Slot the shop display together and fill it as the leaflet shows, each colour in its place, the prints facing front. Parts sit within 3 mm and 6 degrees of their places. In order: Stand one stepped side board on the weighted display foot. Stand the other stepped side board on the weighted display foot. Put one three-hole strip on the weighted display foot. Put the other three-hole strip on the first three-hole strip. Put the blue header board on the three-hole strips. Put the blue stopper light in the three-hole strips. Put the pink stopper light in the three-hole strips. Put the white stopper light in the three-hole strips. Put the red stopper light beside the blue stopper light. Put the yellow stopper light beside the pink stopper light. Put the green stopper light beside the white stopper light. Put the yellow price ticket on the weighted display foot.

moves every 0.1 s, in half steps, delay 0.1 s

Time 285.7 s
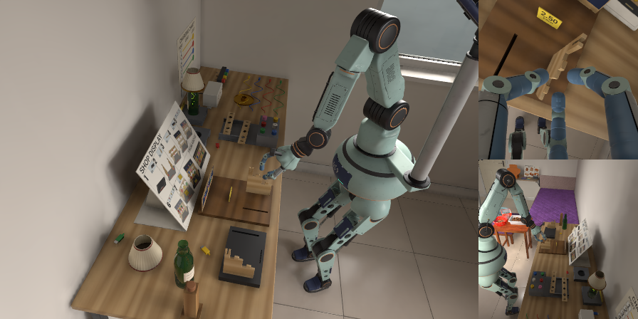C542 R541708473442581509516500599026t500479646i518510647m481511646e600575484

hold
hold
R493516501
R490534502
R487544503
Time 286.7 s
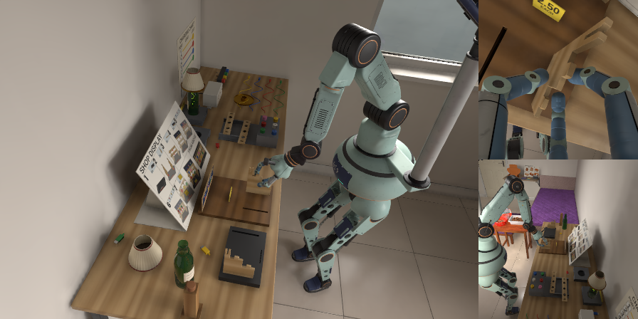C542 R537721475442581509516500599026t500479646i518510647m481511646e589585479

R498512499
R500506500
hold
hold
Rt500504500i495497500m504498500
hold
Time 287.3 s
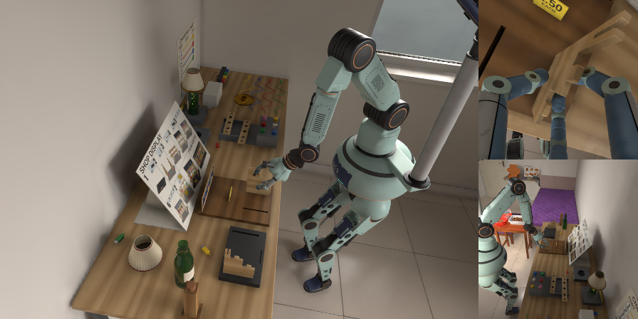C542 R536724475442581509516500599026t500479646i518510647m481511646e586588478

Rt500504500m504498500
Rt500504500i495497499m504497500
Rt500504500i495497499m504497500
Rt500504500i495497500m504497500
Rt500505500i496498500m504497500
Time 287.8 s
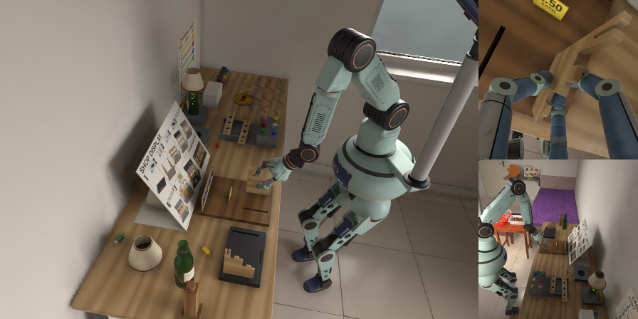C542 R536724475442581509516500599013t500485646i511506646m487508647e586588478

Rt500499500i496497500m504498500
Rt500499500i495496500m502499500
Ri495496499m500500499
Rt500512495i489493492m511493493
Rt500522489i480488483m522487484
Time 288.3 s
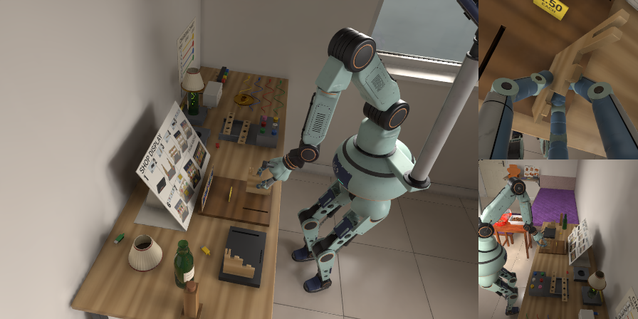C542 R536724475442581509516500599006t500485647i506504648m491506647e586588478

Rt500528483i474483475m529483476
Rt500525484m527484477
Ri474483475
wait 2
R500490500
R500480500
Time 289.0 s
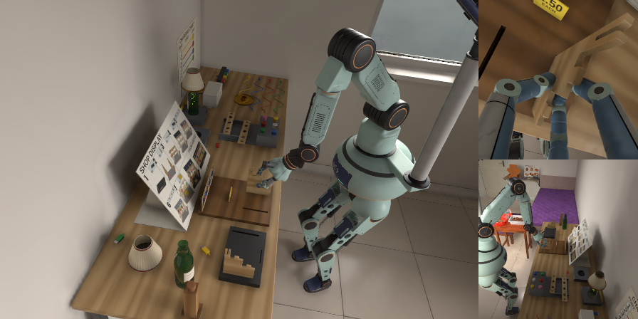C542 R536724474442581509516500599000t500489646i504504645m494504645e586588478

R500468500
R497462492501500498500
R490468466504500500500
R482478438508500502500
R477486411510502503500
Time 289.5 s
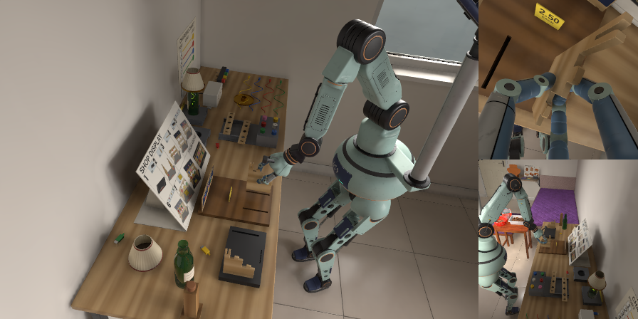C542 R535716472442581510516499599000t500489646i504504645m494505645e592582479

R474490398510502503500
R474494394513500502500
R473494396513500502500
R476496399510502503500
R478498404507502504500
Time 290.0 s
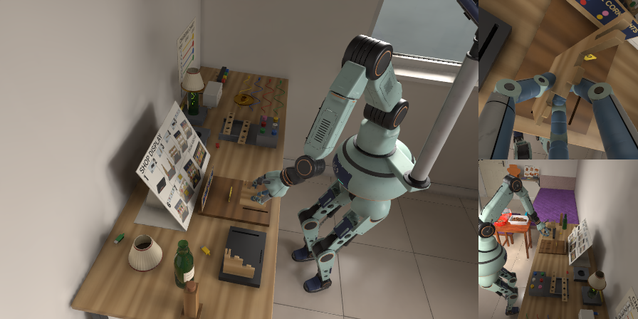C542 R528713445441578519517489598000t500489646i504504645m494504645e594589465

R481504421505500503500
R485508439
R492508458
R496506476
R499504488
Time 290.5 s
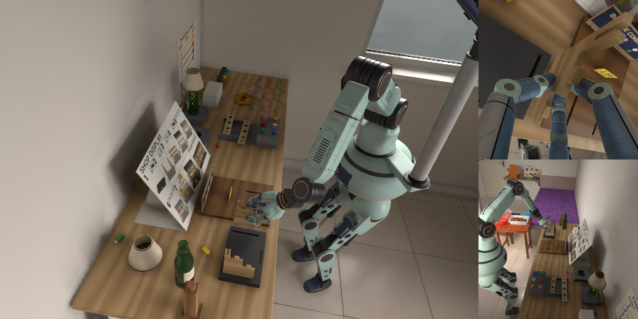C542 R524714426440576523518485597000t500489646i504504645m494504645e594598454

hold
hold
hold
R498502499
R497504496498498499500
R496506494498496499500
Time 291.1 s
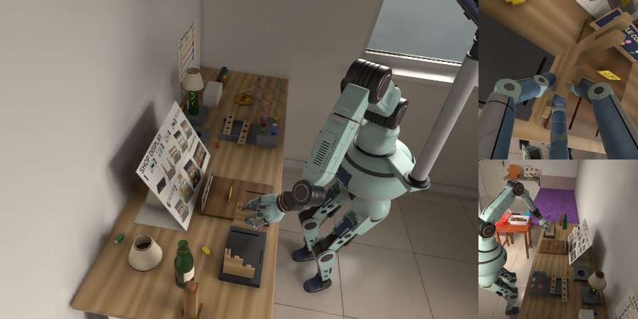C542 R523715424440576523518485597000t500489646i504504645m494504645e593599453

R497508492
R499508493
R499510493
R499510493
R500510496
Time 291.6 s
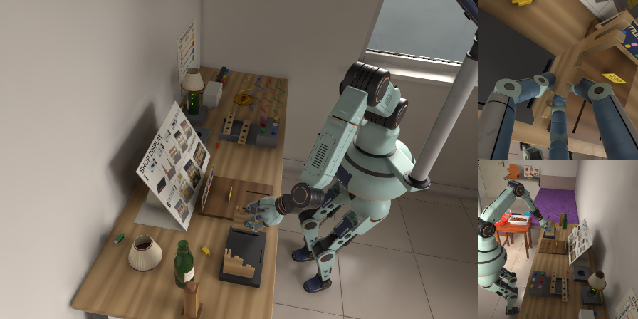C542 R523717422440577521516485598000t500489646i504504645m494504645e593601452

R501508498
R499506497
R499504497
R501504498497500501500
R501502498495500502500
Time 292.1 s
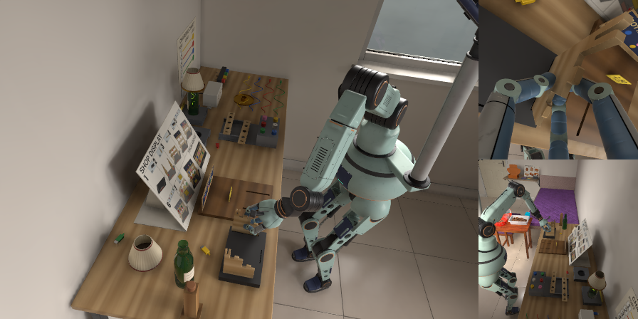C542 R523719421440577521516486598000t500489646i504504645m494504645e592603451

R501500503493500501500
R504502506488500501500
R505502509486500502500
R505502512487500500500
R505504509488500497500
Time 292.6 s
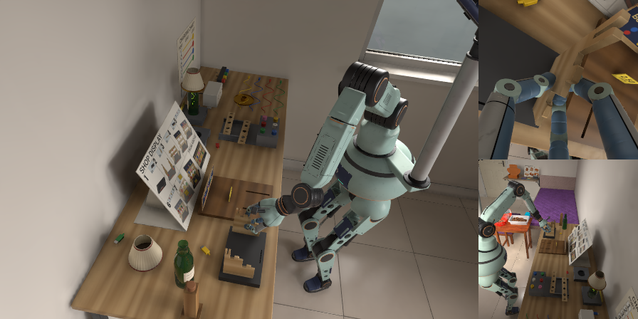C542 R523720422438577515516494599001t500489646i504504645m494505645e592600453

R502504505491500496500
R498506504494500495500
R496506503495500496500
R496508503
R496510503
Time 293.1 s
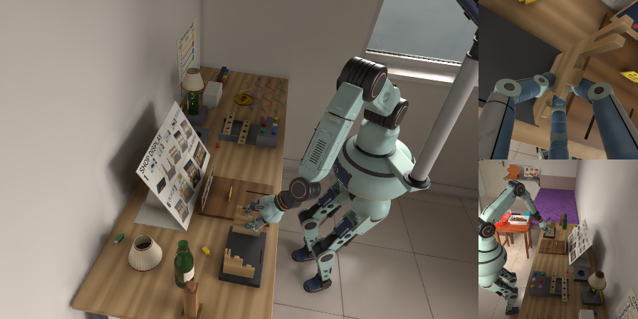C542 R523721423441580509516501599000t500489646i504504645m494505645e591599455

R497512501
R500510500
R500506500
hold
hold
